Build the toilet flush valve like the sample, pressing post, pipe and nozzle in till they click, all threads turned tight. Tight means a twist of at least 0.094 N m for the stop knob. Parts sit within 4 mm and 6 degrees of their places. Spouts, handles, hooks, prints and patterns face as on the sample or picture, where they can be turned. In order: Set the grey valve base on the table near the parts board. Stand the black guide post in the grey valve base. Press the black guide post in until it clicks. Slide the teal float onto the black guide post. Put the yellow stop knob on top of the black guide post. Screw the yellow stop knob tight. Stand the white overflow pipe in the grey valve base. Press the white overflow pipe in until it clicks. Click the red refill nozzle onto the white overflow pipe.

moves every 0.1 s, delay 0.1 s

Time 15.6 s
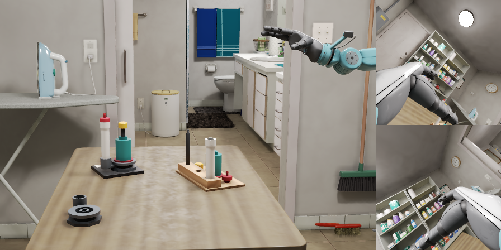C511 R564512639422492438445463575096t515488623i521606624m504606625e684518662 L602519493458496591586529541096t515512623i521394624m504394625e698492480

hold
B503502500
B511508500
B521516500
B531524500
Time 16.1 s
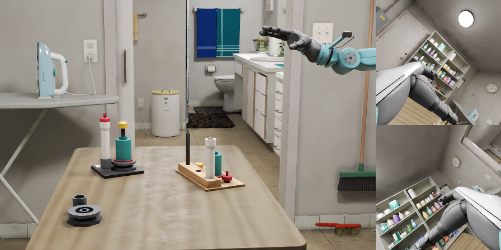C511 R562512637422492438445463575096t515488623i521606624m504606625e682518661 L599518492458496591586529541096t515512623i521394624m504394625e696492478

B539530500
B545534500
B548536500
B549537500
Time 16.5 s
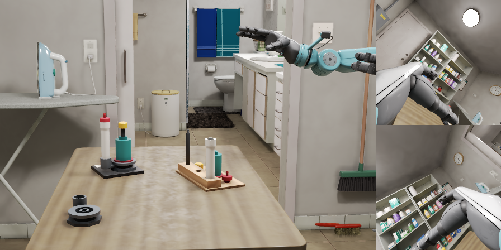C511 R546512626422492438445463575096t515488623i521606624m504606625e665518649 L583519481458496591586529541096t515512623i521394624m504394625e679492467

B548536500
B544534501
B538529501
B531523500
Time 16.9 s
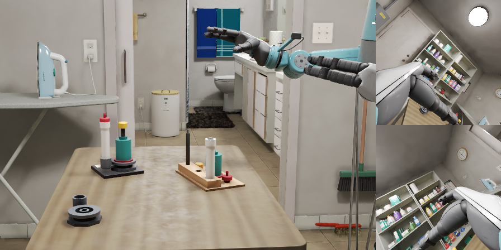C511 R520513610422492438445463575096t515488623i521606624m504606625e642518635 L558519465458496591586529541096t515512623i521394624m504394625e656492453

B522516500
B511508500
hold
hold
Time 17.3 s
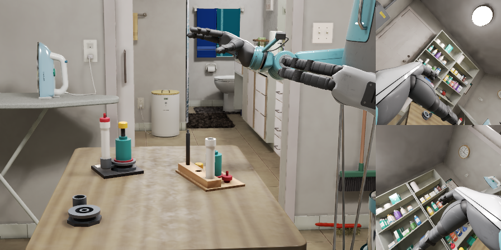C511 R511513605422492438445463575096t515488623i521606624m504606625e631518628 L549519459458496591587529541096t515512623i521394624m504394625e645492446

hold
hold
hold
hold
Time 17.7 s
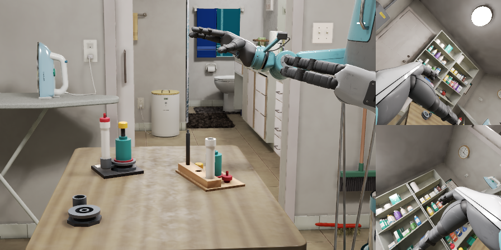C511 R512512605422492438445463575096t515488623i521606624m504606625e632518628 L550519460458496591586529541096t515512623i521394624m504394625e646492446

hold
R500502500 L500501500
R500506500e500505501 L500506500e498501495
R500512500e500512501 L500512500e497505492
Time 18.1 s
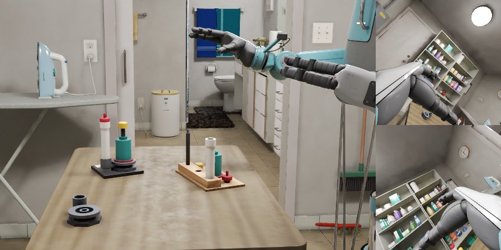C511 R512513605422492438445463575096t515488623i521606624m504606625e632518628 L550519460458496591586529541096t515512623i521394624m504394625e646492446

R500518500e500518501 L500518500e497510492
R499522500e499520502 L500522500e496514494
R499526500e498520503 L500526500e494517495
R500526500e499520503 L500526500e495517496
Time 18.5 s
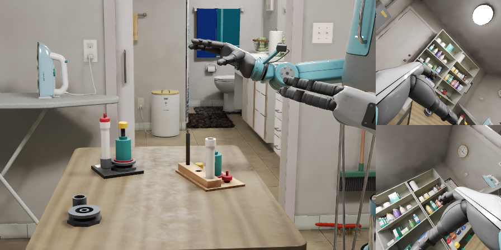C511 R512522605422492438445463575096t515488623i521606624m504606625e631524629 L550528460458496591586529541096t515512623i521394624m504394625e644496443

R500523500e500520502 L500522500e496517497
R500520500e500520501 L500520500e497516497
R500520500e500520501 L500521500e497516497
R500522500500500499500e500520501 L500522500500500499500e497517498
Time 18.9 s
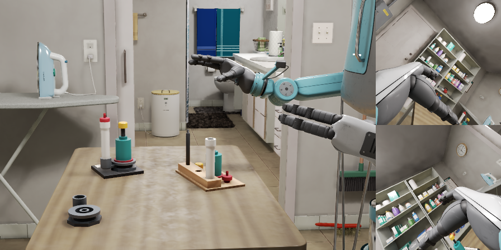C511 R512532605422492438445463575096t515488623i521606624m504606625e631533630 L550538460458496591586529541096t515512623i521394624m504394625e642503442

R500520500e500520501 L500520500e498516498
R500520500e500520501 L500519500e497516498
R500521500e499520501 L500520500e496516498
R500521500e499520501 L500521500e496517498
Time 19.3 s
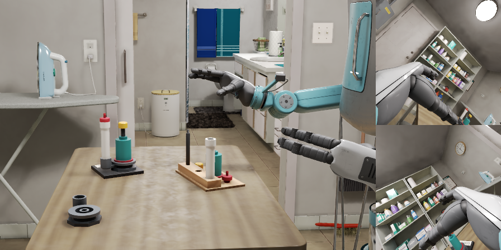C511 R512541605422493438444464575096t515488623i521606624m504606625e631542630 L550547460458496591587528541096t515512623i521394624m504394625e641511441

R500519500e500520501 L500520500e496516498
R500519500e500520501 L500520500e496516498
R500521500e499520501 L500521500e495516498
R500521500e499520502 L500521500e495516498
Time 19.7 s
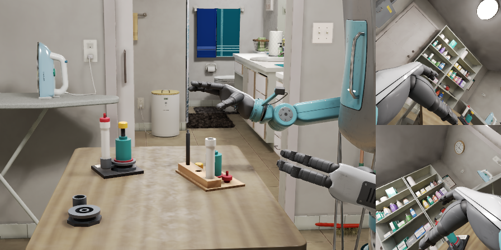C511 R512549605422493438444464575096t515488623i521606624m504606625e631550631 L550556460458496591587528541096t515512623i521394624m504394625e639518440

R500519500e499520502 L500519500e495515497
R500515500500500501500e500520501 L500516500e496513497
R500510500e501515500 L500510500500500501500e497508496
Re501507501 Le498503497
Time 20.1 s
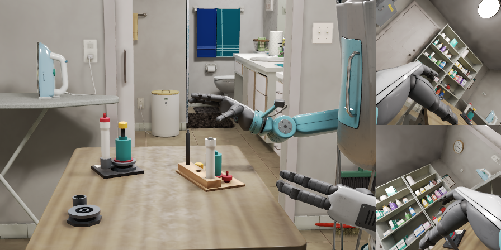C511 R512557605422493438444464575096t515488623i521606624m504606625e631559631 L550563460458496591587528541096t515512623i521394624m504394625e637524439

R501500500
hold
R500501500
hold
L499501501t500498501i500502501m500502500
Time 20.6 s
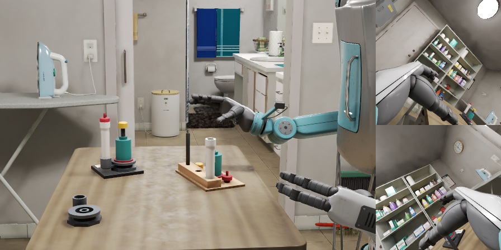C511 R512557605422492438445463575096t515488623i521606624m504606625e631561631 L550563460458496591586529541096t515512623i521394624m504394625e637525438

L492502504497500499500t500496501i500507501m500508500
L483502509493501497500t500493501i500504501m500505500
L472503516488502496500t500493501i500506500m500505500
L463505521485502495500t500496501i500502500m500501500
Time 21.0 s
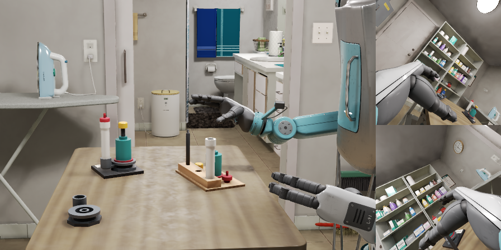C511 R512557605422492438445463575096t515488623i521606624m504606625e631561631 L545564462459503591588529538091t515506624i521400625m504400625e636524437

L457505523483502494500t500485502i500511501m500506500
L455505525481502493500t500499500i500501500m500501500
L454505526480501493500t500488501i500508501m500505500
L453506527481501493500t500506498i500496499m500501500
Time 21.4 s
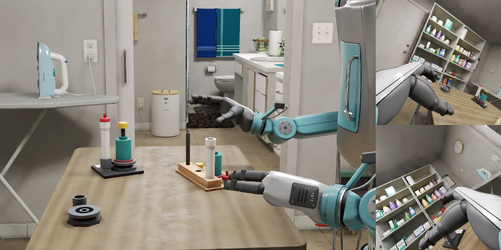C511 R512557605422492438445463575096t515488623i521606624m504606625e631561631 L529567471463526589591530529076t515497626i521407626m504404625e626524432

L453506527481502493500i500497499
L454506527481502493500m500499500
L460505523483502494500m500499500
L467503518486501496500t500501500
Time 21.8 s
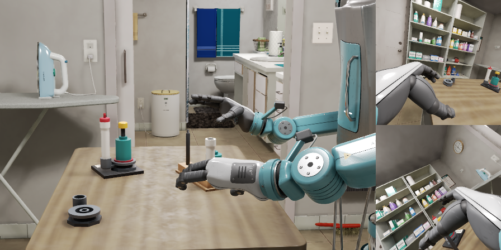C511 R512557605422492438445463575096t515488623i521606624m504606625e631561631 L507571484470556577595528517082t515502624i521404625m504405625e608524427

L471503516488501496500
L473503516488501496500
L473504515488501496500
L473504515489501496500e462494506
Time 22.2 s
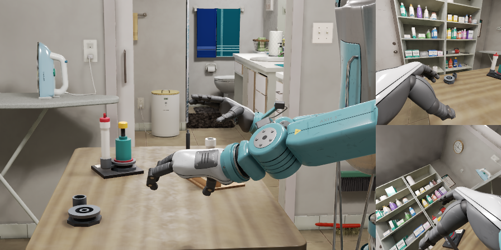C511 R512557605422492438445463575096t515488623i521606624m504606625e631561631 L495573491475571566596525511083t515503624i521404625m504404625e590520426

L471503516488501496500e463500511
L464504522485502495500e458506519
L456505526482502494500e450508528
L453506529481502494500e445507536
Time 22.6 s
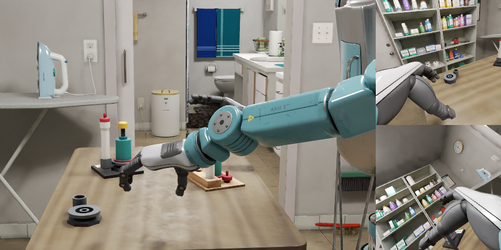C511 R512557605422492438445463575096t515488623i521606624m504606625e631561631 L481576498481584551598519504083t515503624i521404625m504404625e573520431

L452506529481502494500
L452505529481502494500
L453506528481502494500
L455508527481502494500
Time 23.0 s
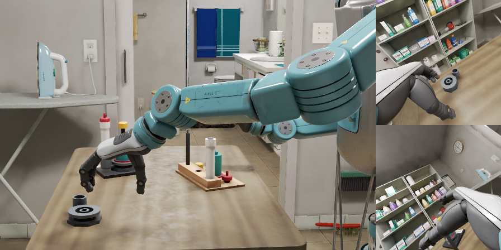C511 R512557605422492438445463575096t515488623i521606624m504606625e631561631 L461579510491596526599510497083t515503624i521404625m504404625e549522450

L459510525482502495500
L471512518485501496500
L484512510490501498500
L494508503495500499500
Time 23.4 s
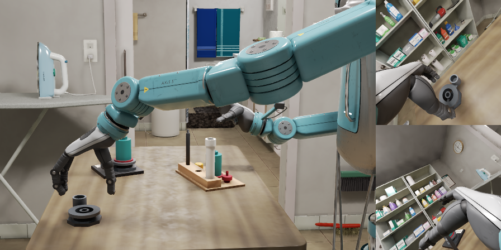C511 R512557605422492438445463575096t515488623i521606624m504606625e631561631 L447583518499600505600501493083t515503624i521404625m504404625e533519478

L498503500
hold
L500501500500500501500
L500501500
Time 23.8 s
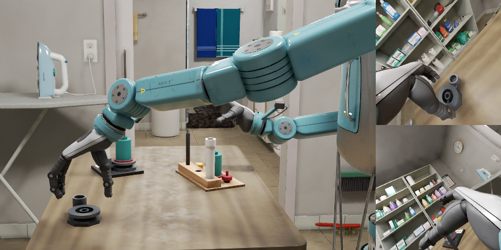C511 R512557605422492438445463575096t515488623i521606624m504606625e631561631 L446585518500600500600500493083t515503624i521404625m504404625e532519483

hold
L500501500t500496500i500504500m500503500
L500506500t500494500i500506500m500505500
L501512499t500494500i500506500m500505500
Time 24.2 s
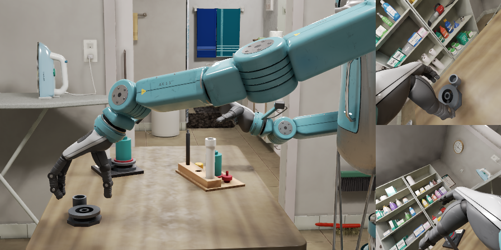C511 R512557605422492438445463575096t515488623i521606624m504606625e631561631 L446585518500600500600500493082t515502624i521405625m504405625e532519483

L501516499t500494500i500506500m500505500
L500517499t500494500i500506500m500505500
L500516500t500495500i500506500m500505500
L500512500t500495500i500506500m500505500
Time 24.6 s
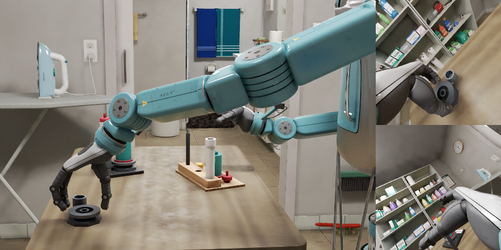C511 R512557605422492438445463575096t515488623i521606624m504606625e631561631 L446592518500600500600500493066t515494624i521413625m504411625e533522486

L500507500t500495500i500501500m500505500
Lt499500500m500505500
Lt500501500m500505500
Lt500497500i500503500m500501500
